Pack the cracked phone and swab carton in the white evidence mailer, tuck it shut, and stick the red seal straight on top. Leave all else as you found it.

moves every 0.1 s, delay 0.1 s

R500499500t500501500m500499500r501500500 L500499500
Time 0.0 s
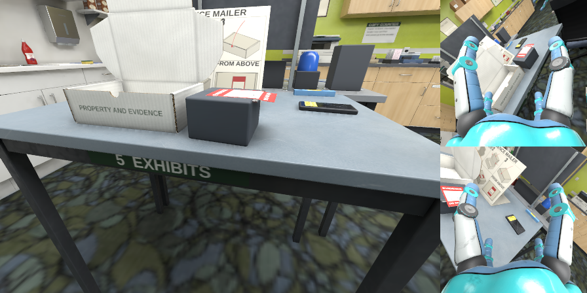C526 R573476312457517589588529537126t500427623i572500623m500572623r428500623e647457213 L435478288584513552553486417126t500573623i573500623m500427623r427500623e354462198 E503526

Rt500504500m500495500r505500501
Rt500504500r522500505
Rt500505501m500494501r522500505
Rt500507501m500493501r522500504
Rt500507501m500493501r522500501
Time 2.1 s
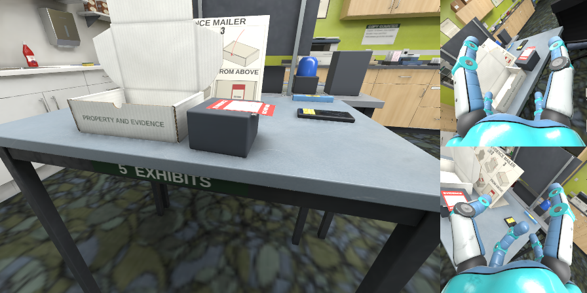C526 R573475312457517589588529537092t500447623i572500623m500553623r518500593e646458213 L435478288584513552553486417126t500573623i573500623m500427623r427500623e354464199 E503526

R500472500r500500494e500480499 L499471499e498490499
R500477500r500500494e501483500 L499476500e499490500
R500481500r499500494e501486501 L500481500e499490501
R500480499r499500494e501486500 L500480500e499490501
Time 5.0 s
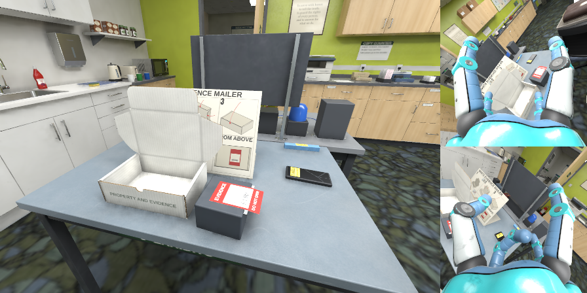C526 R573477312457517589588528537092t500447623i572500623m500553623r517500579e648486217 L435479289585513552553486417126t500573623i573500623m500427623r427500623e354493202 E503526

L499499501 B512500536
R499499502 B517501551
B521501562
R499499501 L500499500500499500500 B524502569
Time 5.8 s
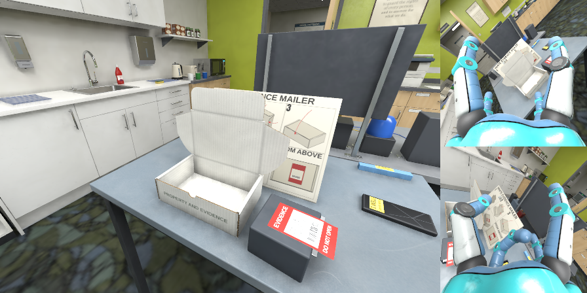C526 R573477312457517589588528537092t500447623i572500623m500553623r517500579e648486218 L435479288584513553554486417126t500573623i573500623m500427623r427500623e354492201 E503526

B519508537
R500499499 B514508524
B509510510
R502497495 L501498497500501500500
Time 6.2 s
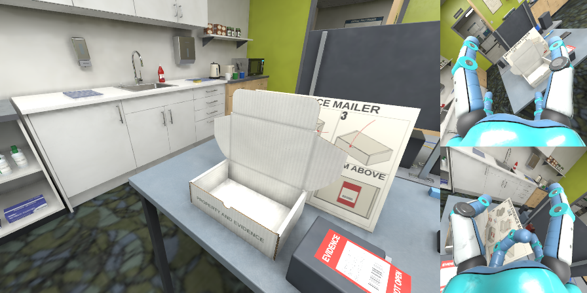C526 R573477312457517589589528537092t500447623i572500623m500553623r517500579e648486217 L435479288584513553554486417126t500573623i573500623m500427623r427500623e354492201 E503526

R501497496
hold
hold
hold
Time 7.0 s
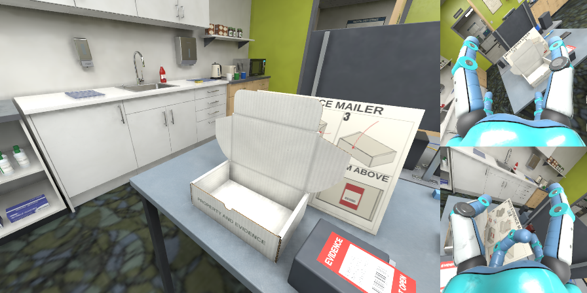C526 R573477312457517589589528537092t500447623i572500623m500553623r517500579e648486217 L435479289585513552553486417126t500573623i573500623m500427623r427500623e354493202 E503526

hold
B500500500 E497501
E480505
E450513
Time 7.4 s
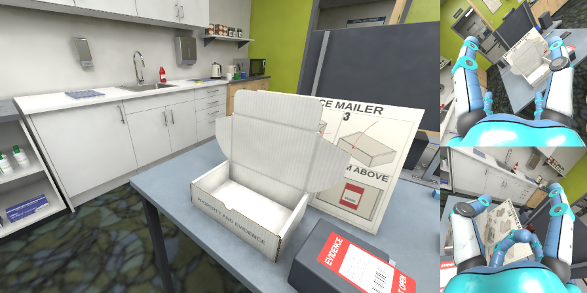C526 R573477312457517589588528537092t500447623i572500623m500553623r517500579e648486217 L435479289585513552553486417126t500573623i573500623m500427623r427500623e354492202 E503526

E416522
E389529
E376532
E380531
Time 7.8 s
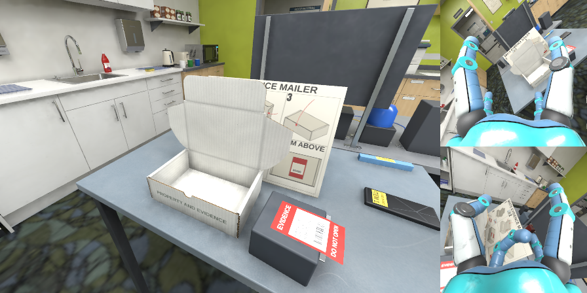C530 R546475330434517573574528561092t500447623i572500623m500553623r517500579e644484260 L420477268566513574575486436126t500573623i573500623m500427623r427500623e367491161 E487531

E401525
E435517
hold
hold
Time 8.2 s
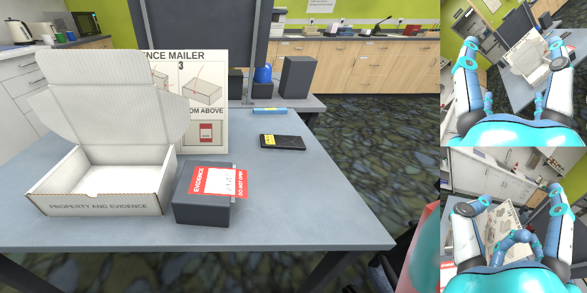C537 R496472340408517536540528587092t500447623i572500623m500553623r517500579e615481321 L411474229527513595596486475126t500573623i573500623m500427623r427500623e409488110 E461537

hold
hold
hold
hold
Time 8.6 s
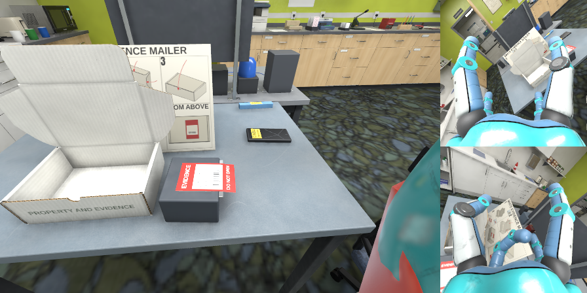C538 R491472340407517532536528589092t500447623i572500623m500553623r517500579e611481326 L411474225522513597597486479126t500573623i573500623m500427623r427500623e415488106 E458538

R499502499493499501500 L499496501501499493500
R498505498484497503500 L497492503502498483500
R497507497476496505500 L494487505503497472500
R496508497471496506500 L492484506503496462500
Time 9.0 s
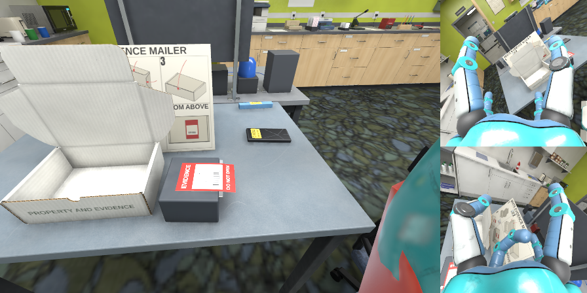C538 R490473339406519528534539586092t500447623i572500623m500553623r517500579e611481326 L410473226522509597595474481126t500573623i573500623m500427623r427500623e414488107 E458538

R497506498469496507500 L489482507504496455500
R498502500468496508500e503501498 L487483507505497452500
R498499502466497509500 L484484506505498451500
R498496504464498511500 L482486505504499451500
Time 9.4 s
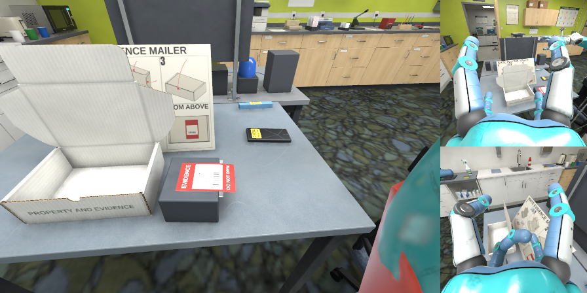C538 R489476338403519516525572565092t500447623i572500623m500553623r517500579e611483326 L406466228518493598569430482126t500573623i573500623m500427623r427500623e412488108 E458538

R499494509462500513500 L481489505505500451500
R501492514460501514500 L480491505505501451500
R503491520459502515500 L479494505506502452500
R505491525458504515500 L478496505506502451500
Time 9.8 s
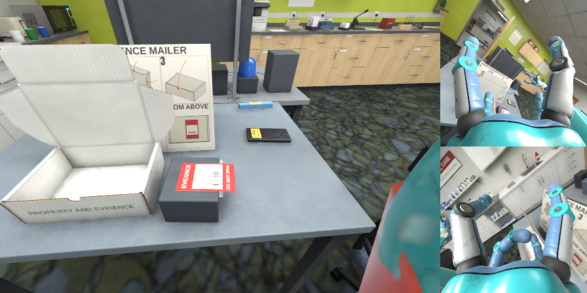C538 R488474341401508506509598517092t500447623i572500623m500553623r517500579e609491325 L398461231505477597503403477126t500573623i573500623m500427623r427500623e410491111 E458538

R508492531458506516500 L478499504507503451500
R510495537458507517500e503505496 L478502504507503452500
R513499542458509517500e506493498 L477505505507503452500
R516503546457510517500e510477501 L477508505508503452500
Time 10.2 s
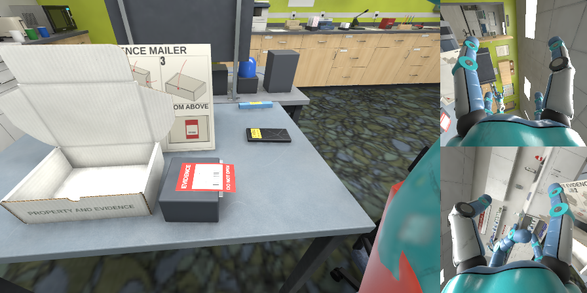C538 R491470356402488515482584449092t500447623i572500623m500553623r517500579e608498323 L386460233487469594431435469126t500573623i573500623m500427623r427500623e408497115 E458538

R519510548457511518500e511470502 L478511505509503452500
R521516549458513517500e507472503 L479514505509503452500e501529519
R525523549458514517500e504478502 L480517506509502452500e503533523
R527530548458515516500e502483502 L482519507509501452500e504533525
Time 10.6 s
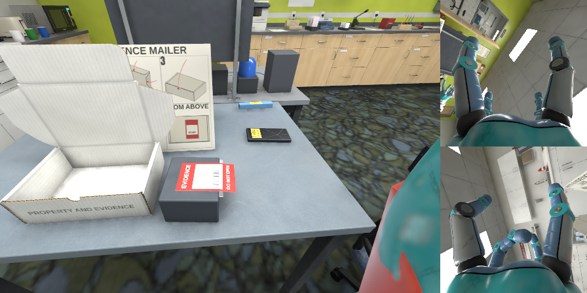C538 R498473374409482538458538417092t500447623i572500623m500553623r517500579e612488324 L377464235472473592405493469126t500573623i573500623m500427623r427500623e407507122 E458538

R529538545457516516500e501486502 L483522507510500452500
R530544540458517515500e499489503 L485524506510499453500
R531550533459517515500e499489503 L487526506510498454500
R532554527458518515500e497490504 L489527506510497453500
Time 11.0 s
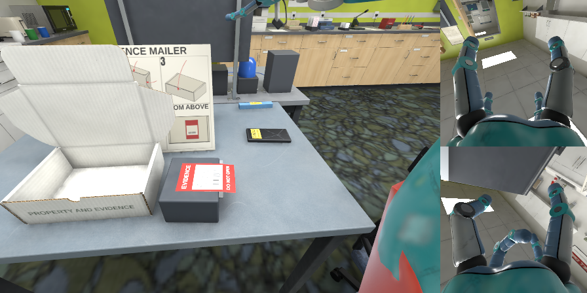C538 R511491397426498568437465430092t500447623i572500623m500553623r517500579e612482324 L368476239456488589431568475126t500573623i573500623m500427623r427500623e410522134 E458538

R531557520458518514500e497490504 L492529506510496454500
R530560512458517513500e497489504 L494531505509494455500
R528561503459518513500e497489504 L497532505509492455500
R526560495459518513500 L499532504508491456500
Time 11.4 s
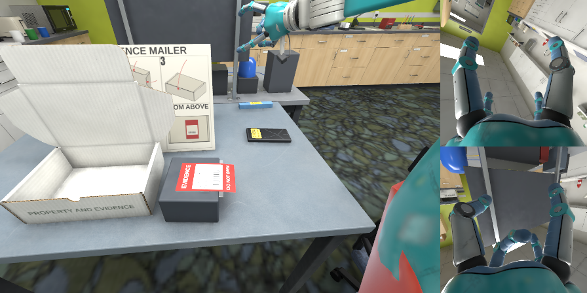C538 R525517407443531576437424484092t500447623i572500623m500553623r517500579e611478326 L364489241449508585493599486126t500573623i573500623m500427623r427500623e416535150 E458538

R522554489462516512500 L501530503507491461500
R518547484465514511500 L503528502506490464500
R514539482469512509500 L505525501504490469500
R509528484476510507500 L505518501502492476500
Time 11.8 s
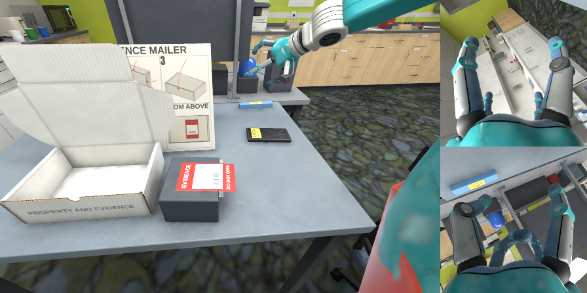C538 R535542403452562562455422544092t500447623i572500623m500553623r517500579e609474328 L365503243449531580552586500126t500573623i573500623m500427623r427500623e421541163 E458538

R506522484480508506500 L505515500502493480500
R505520484481507506500 L504514500502493482500
R506519484481507506500 L505514500501493482500
R505519481479508507500 L507516499501492480500
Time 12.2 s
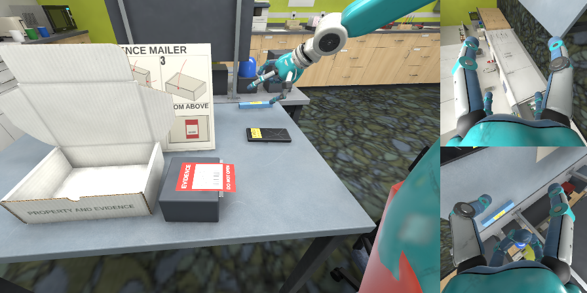C538 R539554396452575546470437572092t500447623i572500623m500553623r517500579e606471331 L367511243452544576576564510126t500573623i573500623m500427623r427500623e425543170 E458538

R503518478477509508500e505517496 L508518499501490479500
R503518475476509508500e508522493 L509518499501489478500e510502516
R504517472472510510500 L511519497500487475500
R503512470467512512500 L514522494499483470500
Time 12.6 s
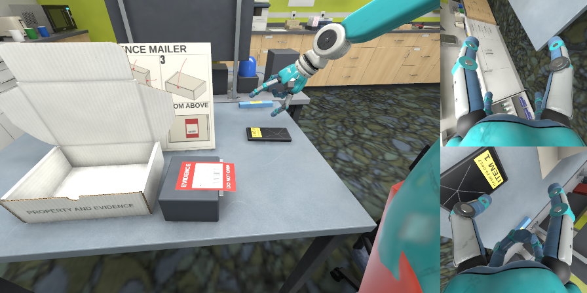C538 R540562387449582526486462591092t500447623i572500623m500553623r517500579e607476330 L370519243458557571590538523126t500573623i573500623m500427623r427500623e428544176 E458538

R502518474471510511500 L513521492498483472500
R501527486484505507500 L509512491498487480500
R501531494493502503500 L505505494498493488500
R500527498 L502501497
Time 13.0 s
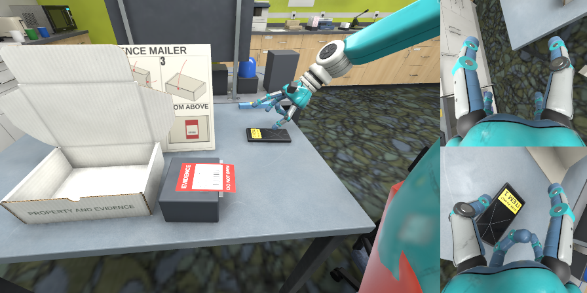C538 R541571376439579502501498600092t500447623i572500623m500553623r517500579e608487327 L375528240468572561590504543126t500573623i573500623m500427623r427500623e432545184 E458538

R500518499
R501507499
hold
hold
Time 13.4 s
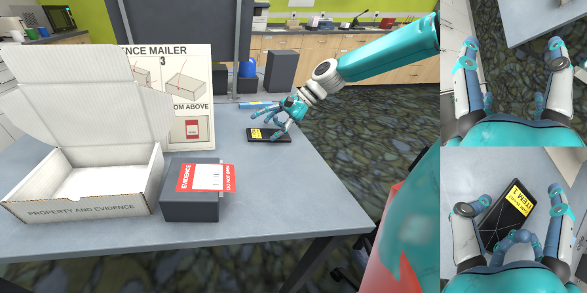C538 R541580376438579501502500600092t500447623i572500623m500553623r517500579e606494327 L375529239470575559589500545126t500573623i573500623m500427623r427500623e431544184 E458538

hold
hold
L500498499
R500498500 L500497499
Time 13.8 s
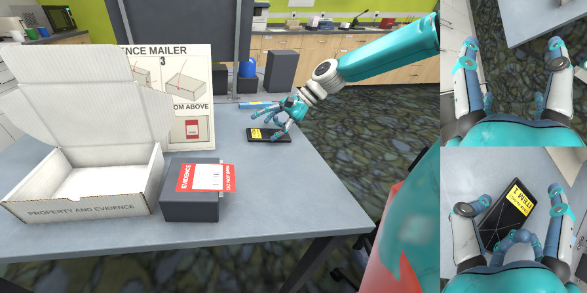C538 R541580376438579501502500600092t500447623i572500623m500553623r517500579e606494327 L375529239470575559589500545126t500573623i573500623m500427623r427500623e431544184 E458538

hold
hold
hold
R498502501
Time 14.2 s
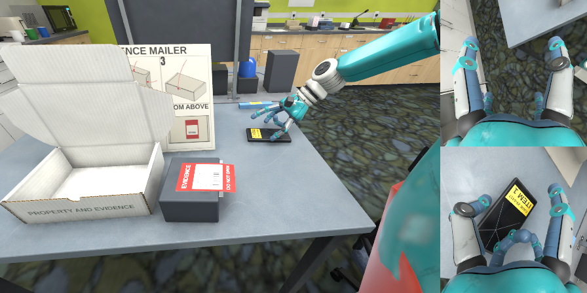C538 R541579376438579501502500600092t500447623i572500623m500553623r517500579e606494327 L375529239470574559589500545126t500573623i573500623m500427623r427500623e431544185 E458538

R495507502
R494509502500501500500
R496508502
R498504501
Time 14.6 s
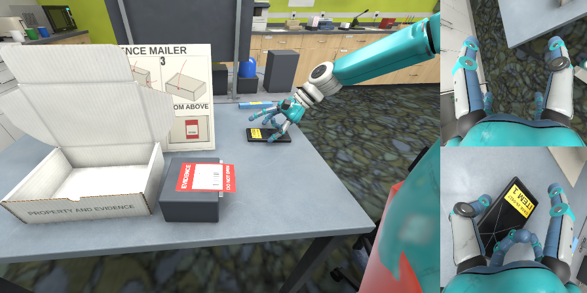C538 R540582377438579501502500600092t500447623i572500623m500553623r517500579e604497327 L375529239470574559589500545126t500573623i573500623m500427623r427500623e431544184 E458538

hold
hold
hold
R500500499
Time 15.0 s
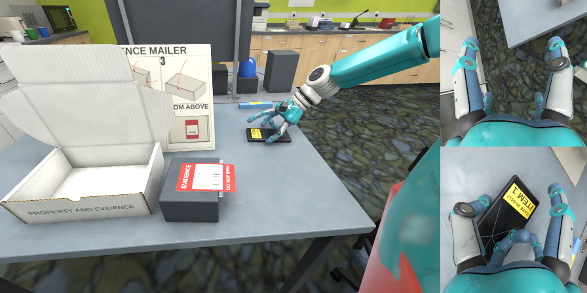C538 R539584377438579502503500600092t500447623i572500623m500553623r517500579e603498327 L375529239470574559589500545126t500573623i573500623m500427623r427500623e431544185 E458538

R500503500
R500505500
R500499499
Rm500502500
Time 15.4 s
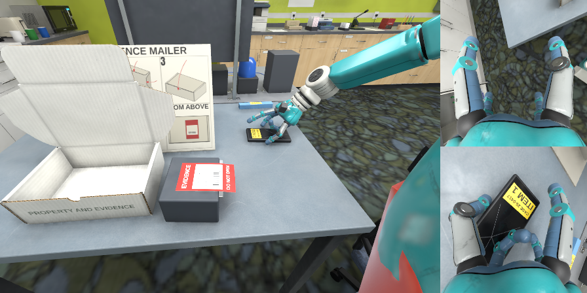C538 R539584378438578502503499600092t500447623i572500623m500552623r517500579e602499327 L375529239470574560589500545126t500573623i573500623m500427623r427500623e431544185 E458538

hold
Rm500501500
hold
hold
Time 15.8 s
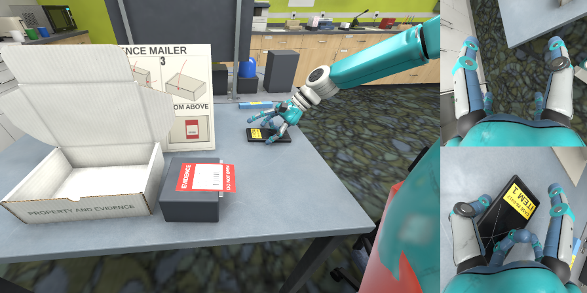C538 R539584377438579502503500600093t500447623i572500623m500553623r517500579e602498327 L375529239470574559589500545126t500573623i573500623m500427623r427500623e431544185 E458538

R501498500m500499500
R501497500
hold
hold
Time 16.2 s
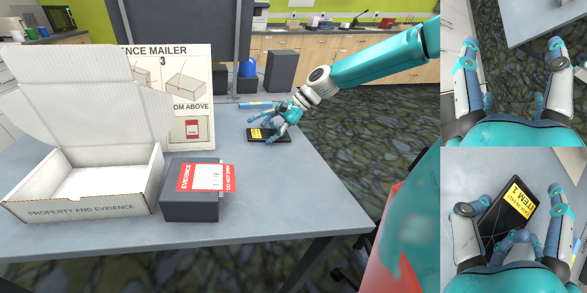C538 R539584377438579502503500600093t500447623i572500623m500553623r517500579e603498327 L375529239470574559589500545126t500573623i573500623m500427623r427500623e431544185 E458538

hold
R500492499
R500486499
R501483500
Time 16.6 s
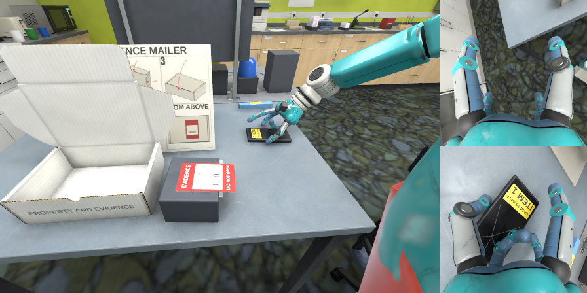C538 R539583377438579502503500600092t500447623i572500623m500553623r517500579e603497327 L375529239470574559589500545126t500573623i573500623m500427623r427500623e431544185 E458538

R500485500
R500491500
hold
R501498499
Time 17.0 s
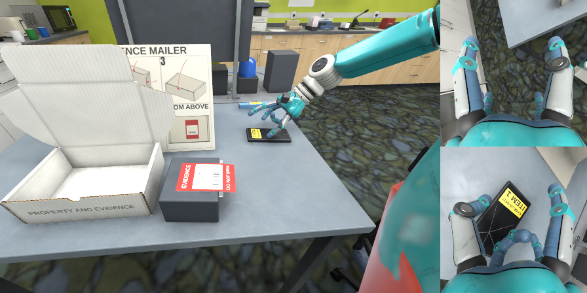C538 R539577377438579502503500600092t500447623i572500623m500553623r517500579e605493328 L375528239470574559589500545126t500573623i573500623m500427623r427500623e431544185 E458538

hold
R500500499
R500506499500501500500
R500513499500503500500
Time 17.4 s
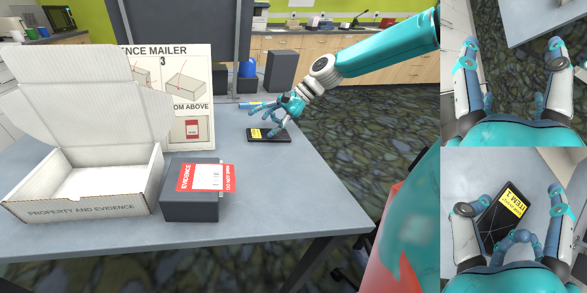C538 R539577377438579502503500600092t500447623i572500623m500553623r517500579e605493327 L375529239470574559589500545126t500573623i573500623m500427623r427500623e431544185 E458538

R501516499
R501514499
R500508499
R500502500
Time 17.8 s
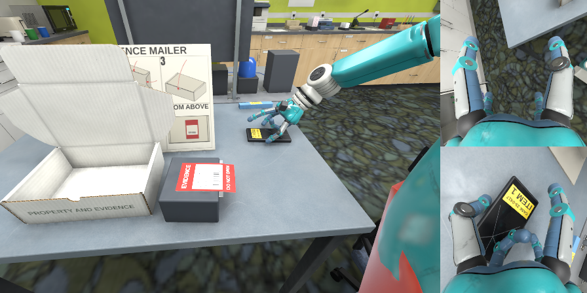C538 R539584377438579503505500600092t500447623i572500623m500553623r517500579e603498327 L375529239470574559589500545126t500573623i573500623m500427623r427500623e431544185 E458538

hold
Rm500501501
hold
R500502499m500502501
R500505499
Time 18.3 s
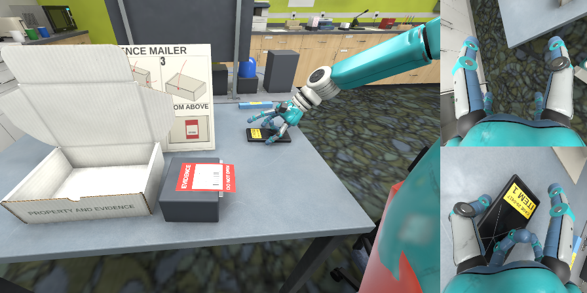C538 R539584377438579504505499600092t500447623i572500623m500552623r517500579e603498327 L375529239470574559589500545126t500573623i573500623m500427623r427500623e431544185 E458538

R500499500500500500500m500503500
Rm500504500
Rm500504499
R500499499m500500499
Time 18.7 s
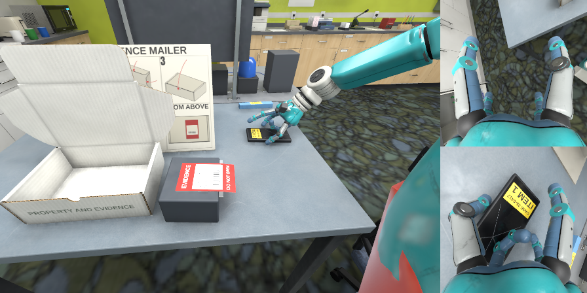C538 R539584377438579504506499600094t500447623i572500623m500554624r517500579e604498326 L375529239470575559589500545126t500573623i573500623m500427623r427500623e431544184 E458538

Rt500500499m500498499
Rt500499499
R500499499499500500500t500497500
R500498499t500500501m500499501
hold
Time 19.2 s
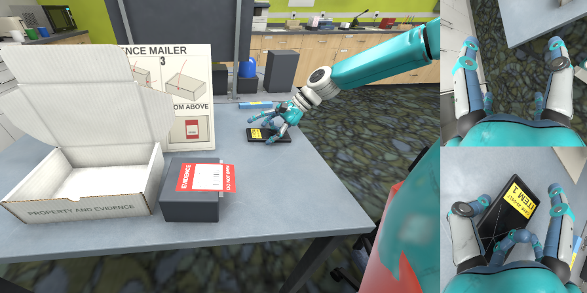C538 R539584377438579503505500600094t500446623i572500623m500553623r517500579e603498326 L375529239470574559589500545126t500573623i573500623m500427623r427500623e431544185 E458538

R500498500m500498502
R500498500
Rm500498501
Rm500499500
R500498499m500499499
R500492499m500500497
